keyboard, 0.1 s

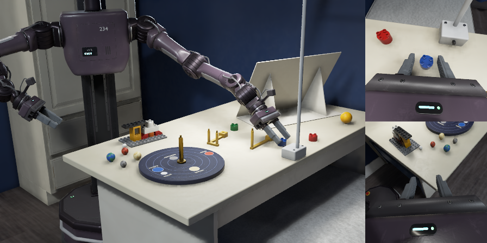R -463 493 1537, 82 58 -3, -3 0 -100, 45. L 339 577 1541, 56 64 -53, -69 0 -73, 51. Base. Camera 604, -1 31 95, 100 3 0

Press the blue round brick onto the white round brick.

L> f1
